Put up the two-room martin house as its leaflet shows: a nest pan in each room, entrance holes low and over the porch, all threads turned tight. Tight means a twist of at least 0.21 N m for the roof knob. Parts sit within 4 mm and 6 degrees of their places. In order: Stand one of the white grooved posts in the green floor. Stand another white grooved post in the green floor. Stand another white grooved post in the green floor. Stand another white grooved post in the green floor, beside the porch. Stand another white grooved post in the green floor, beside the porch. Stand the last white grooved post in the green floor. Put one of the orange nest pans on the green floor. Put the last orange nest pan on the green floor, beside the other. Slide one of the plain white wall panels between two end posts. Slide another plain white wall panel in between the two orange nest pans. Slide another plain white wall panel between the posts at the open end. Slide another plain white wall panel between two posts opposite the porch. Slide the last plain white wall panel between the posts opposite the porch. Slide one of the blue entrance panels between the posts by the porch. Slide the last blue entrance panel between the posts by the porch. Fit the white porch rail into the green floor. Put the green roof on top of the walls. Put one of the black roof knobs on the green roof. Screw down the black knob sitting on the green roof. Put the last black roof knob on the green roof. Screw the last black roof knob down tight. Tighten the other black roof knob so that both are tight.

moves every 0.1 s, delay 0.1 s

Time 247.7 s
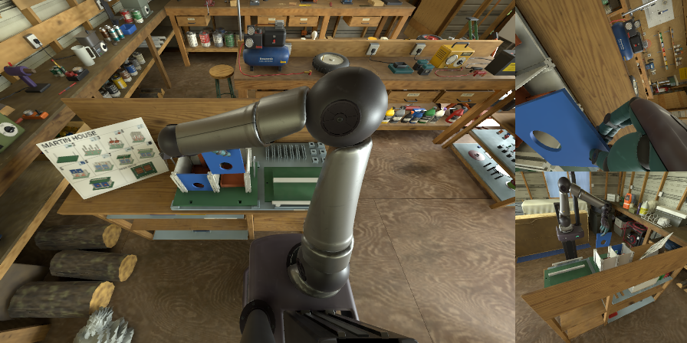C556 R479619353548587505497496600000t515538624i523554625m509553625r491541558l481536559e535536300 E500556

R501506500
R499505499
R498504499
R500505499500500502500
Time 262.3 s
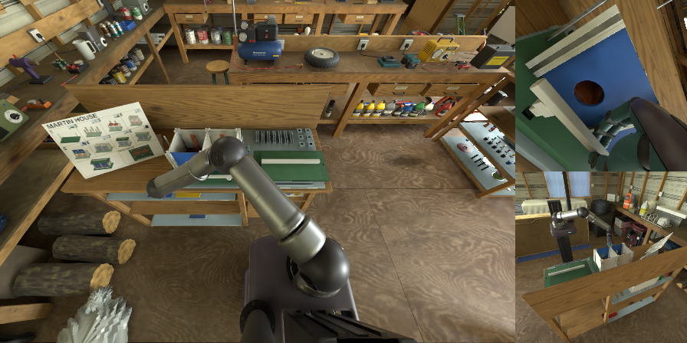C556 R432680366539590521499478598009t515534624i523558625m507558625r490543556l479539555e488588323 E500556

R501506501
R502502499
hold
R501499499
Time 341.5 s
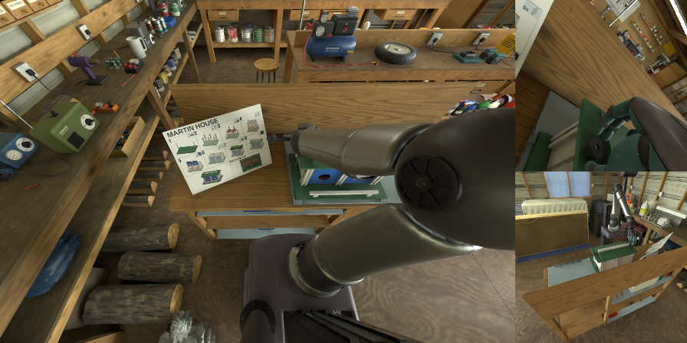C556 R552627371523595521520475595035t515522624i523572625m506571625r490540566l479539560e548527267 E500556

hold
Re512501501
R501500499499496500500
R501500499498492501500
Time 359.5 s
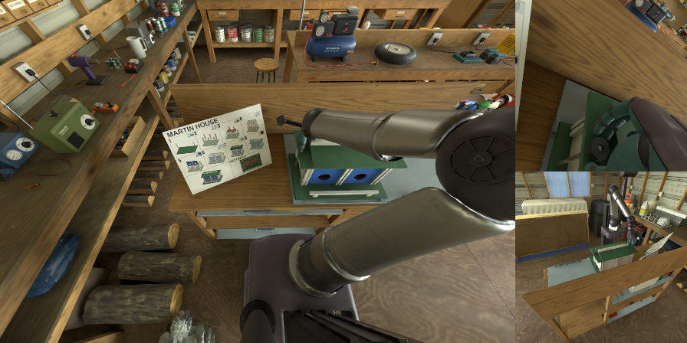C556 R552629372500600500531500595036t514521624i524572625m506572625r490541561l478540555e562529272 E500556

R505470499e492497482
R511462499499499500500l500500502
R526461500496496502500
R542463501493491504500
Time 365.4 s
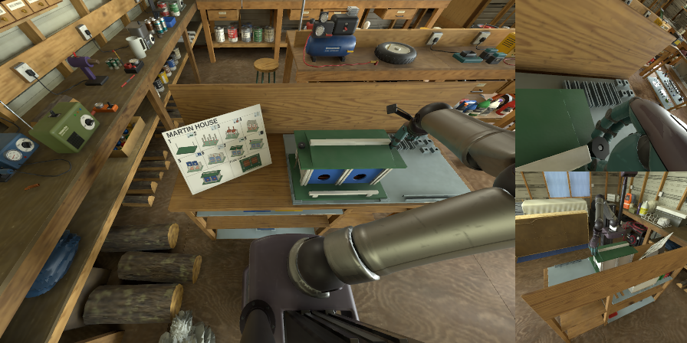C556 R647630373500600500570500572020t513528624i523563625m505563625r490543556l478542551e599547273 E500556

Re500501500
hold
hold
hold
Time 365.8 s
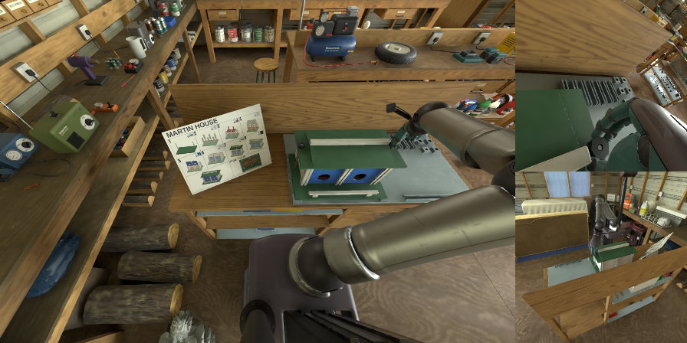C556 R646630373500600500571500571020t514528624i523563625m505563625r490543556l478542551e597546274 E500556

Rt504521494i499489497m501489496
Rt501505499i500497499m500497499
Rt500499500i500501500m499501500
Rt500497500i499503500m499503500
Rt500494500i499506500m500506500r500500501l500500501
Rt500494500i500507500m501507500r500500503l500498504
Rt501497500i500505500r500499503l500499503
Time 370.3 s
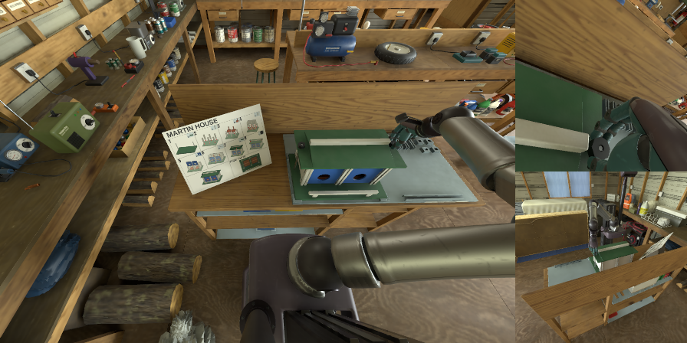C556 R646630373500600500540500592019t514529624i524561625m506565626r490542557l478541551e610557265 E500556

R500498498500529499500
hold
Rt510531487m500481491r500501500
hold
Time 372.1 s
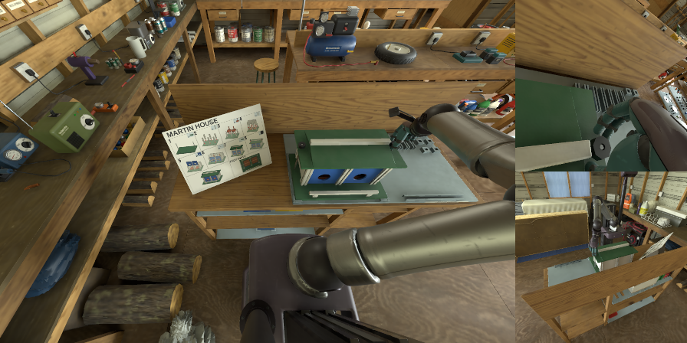C556 R646630373500600499551501586035t515522624i524572625m506572625r490540564l478540558e603550270 E500556

R500497499501450500500r500500501l501500501e549565481
R500498499501450501500r500500501
R500499499501451501500l501499501
R499500499501456501500
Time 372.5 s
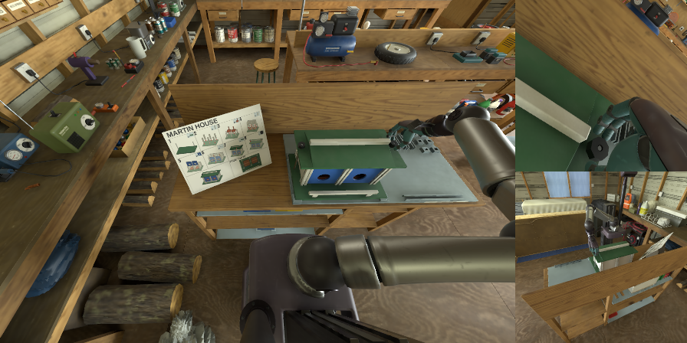C556 R646629373500600500494500600035t515522624i524572625m506572625r490540566l479540559e620571262 E500556

R498500500500470500500
R498500499500485500500
hold
hold
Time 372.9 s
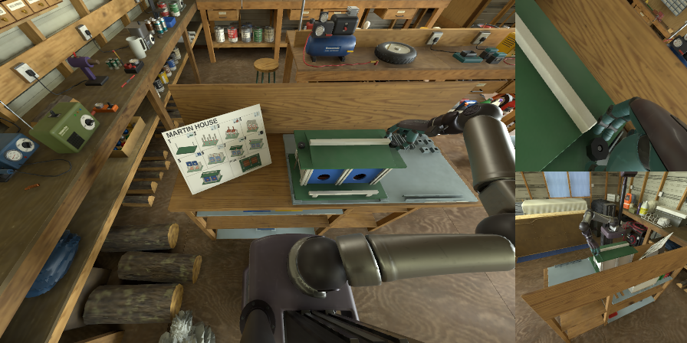C556 R646630373500600500461500592035t515522624i524572625m506572625r490540566l479539560e625582267 E500556

hold
Rt500504500i500496500m500495500
hold
Ri500496500m500495500
Rt500503500i500496500m500495500
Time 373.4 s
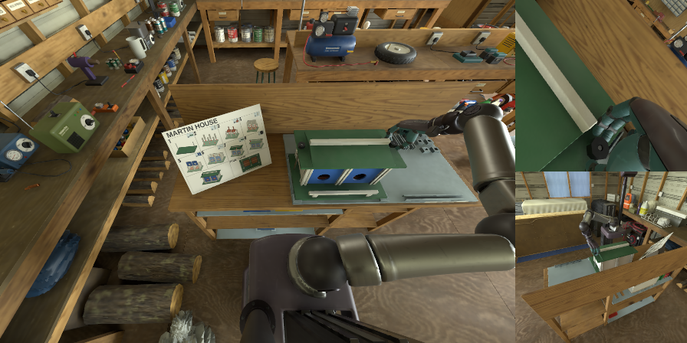C556 R646630373500600500461500592029t515525624i524569625m506568625r490540566l479539560e625583268 E500556

Ri500496500m500495500
Rt500500501i500496500m500500499
Rt500498500i500496500m500500499
Ri500495500
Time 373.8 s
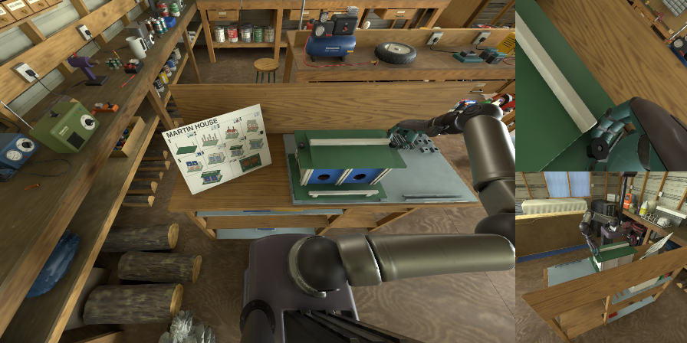C556 R646629373500600500461500592025t515525625i524564625m506566625r490540566l479539560e625583268 E500556

Rt501509498i499497499m500495499r500500499
Rt501517496i498494497m500492497r500500497l500500497
R499499499500505500500t501517496i498494497m500492497l501500497
R499499499500521500500t501518495i499491497m500491497r500500497e494484486
R499498499500537500500t502521494i499490497m499489496r500500497l501500497
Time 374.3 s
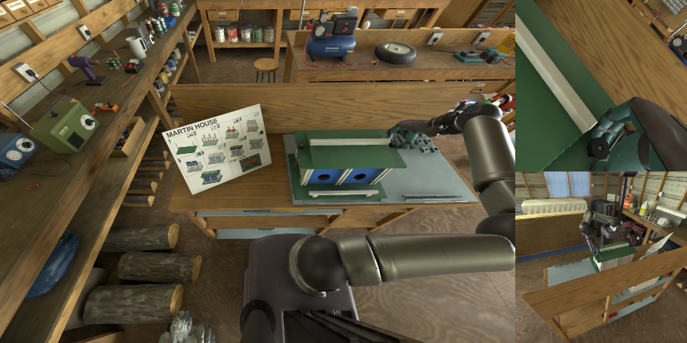C556 R646630373500600500464500593021t515528624i523563625m506565625r490540563l479539557e625582267 E500556

R500498499500548499500t503524492i498489497m499488495r500500497
R500499499501546499500t506527490i498489496m499485494r500500497l500500498e470446492
R501498499501532499500t510530489i498489496m499483493r500500497l500500498
R502498498t512530488m499482492l500501498
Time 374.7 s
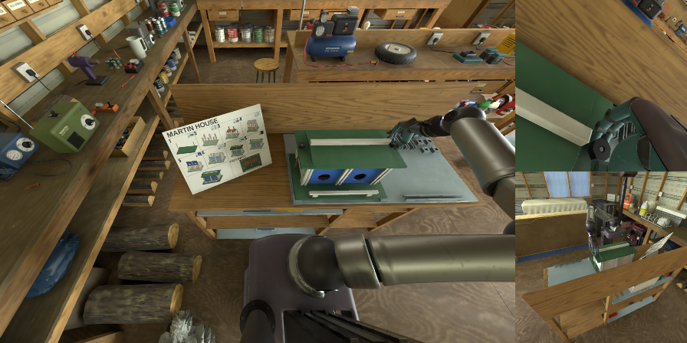C556 R646630373500600499509501600019t509528623i524560624m507566625r491540560l479539554e618568262 E500556

Rt513530488r500501498l500501498
R502498498500502500500t514530488m498481491
hold
Rt514530488i497489496r499501499l500501499
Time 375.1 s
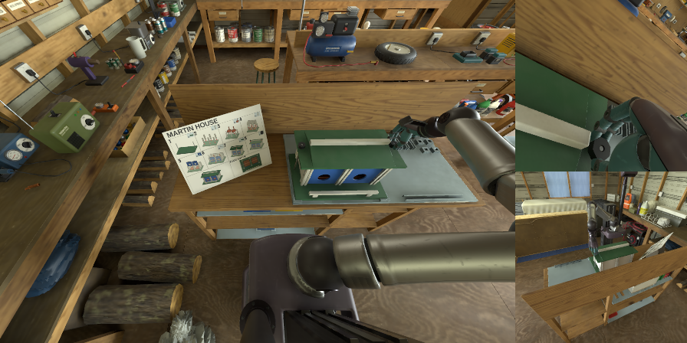C556 R646630373500600500522500598019t509529623i525560624m507566625r491540557l479540552e615564262 E500556

R501498499500506500500
R501499499500520500500
R500499499500530499500t514529488i496487495m500482492r500502499l500501499
R500498499500525499500
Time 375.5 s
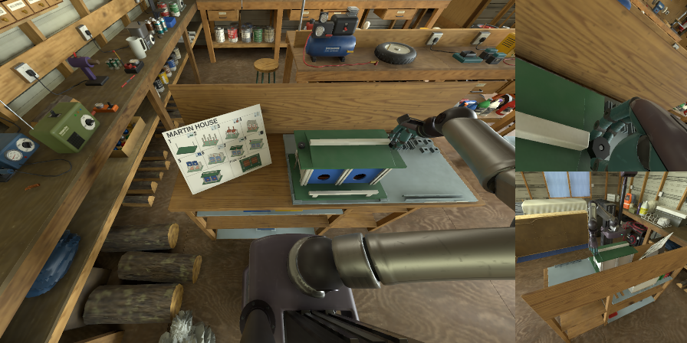C556 R646630373499600500534500594018t510530623i525561625m505565625r490541557l478541551e613561263 E500556

hold
R501498499500505500500t516529488
hold
Rt517530488
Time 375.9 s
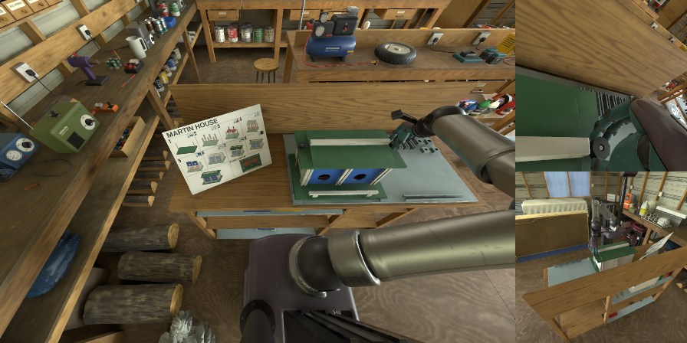C556 R646630373500600500548500587018t510530623i525561625m506565625r490543556l478542550e606553267 E500556

R501499498500505500500
R500499499499518500500e481484515
R500499499499527500500t518530488i496486495
R500498498500523499500
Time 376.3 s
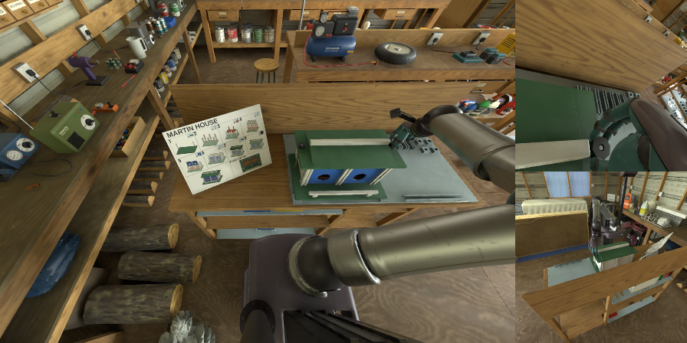C556 R646630373499600500554500584018t510530623i525561625m506566625r490543556l478542550e605551269 E500556

R501498498500513499500
Rt518531487i496487495m499481491
hold
hold
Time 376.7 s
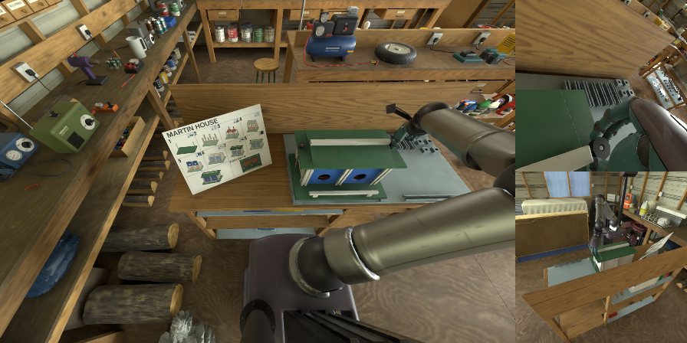C556 R646630373500600500569500573018t511529623i525560625m506566625r490543556l478542550e599547273 E500556

Rt513521493i497491497m500487495
Rt503505499i499498499m501497499
Rt500498500i500501500m501502500
Rt500497500i500504500m500503500
Rt501494500i500508500m500506500r500500501l500500501
Rt503493500i500510500m500507500r500500503l500498503
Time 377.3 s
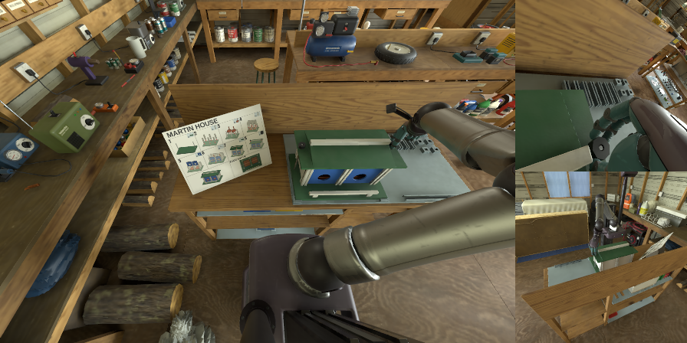C556 R646630373500600500569500572022t510527624i526562625m506568625r490543556l478542550e598546274 E500556

Rt503496501i498508500m501502500r500499503l501497504
Rt503499501i498503500r500498506l500499504
R498496499r500499504l500500503
R498486499r500500504l500500502
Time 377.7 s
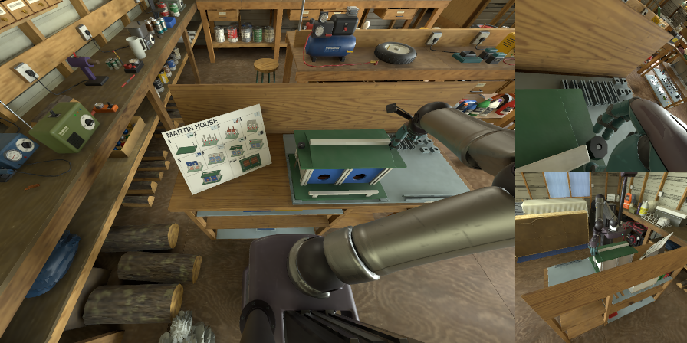C556 R646629373500600500570500572036t514521624i525573625m506572625r490541560l478539554e598546274 E500556

R499474499r500500502l501500502
R499464499r500500502
R499460499r500500502l500500502
R499458499e494495492
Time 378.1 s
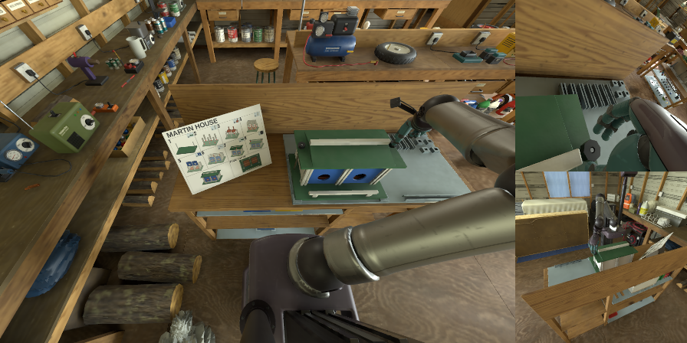C556 R646623373500600500570500572035t514522625i524572625m506572625r490541564l479540557e596545273 E500556

R499463499r500499501
R499476499l501500501
hold
hold
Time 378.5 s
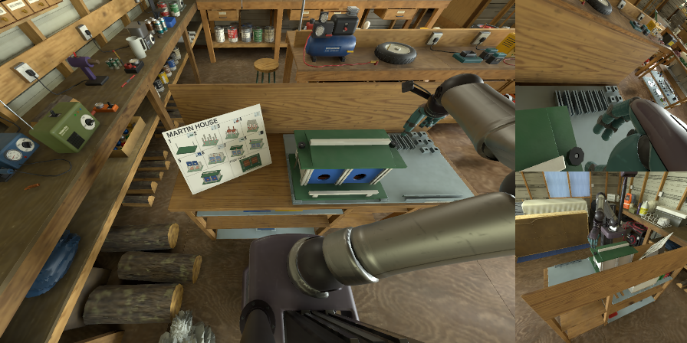C556 R646610373500600500570500572035t514522625i524572625m506572625r490540566l478540559e594543271 E500556

R499499499
R499499499
hold
hold
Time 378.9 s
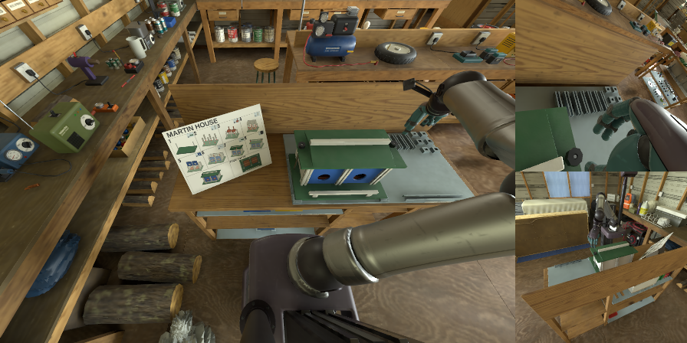C556 R646609373500600500570500572035t514522625i524572625m506572625r490540566l479540559e594543271 E500556

hold
hold
hold
hold
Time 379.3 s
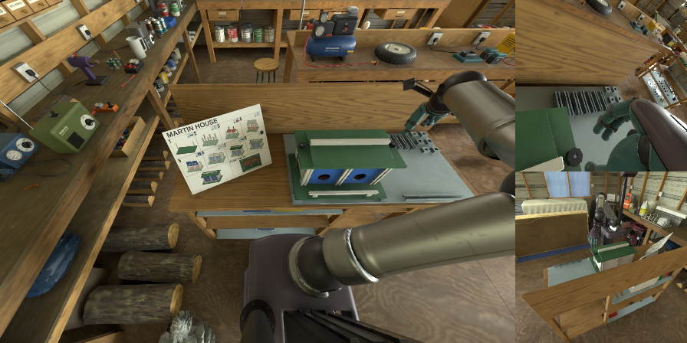C556 R646609373500600500570500572035t514522625i524572625m506572625r490540566l479540559e594543271 E500556

done
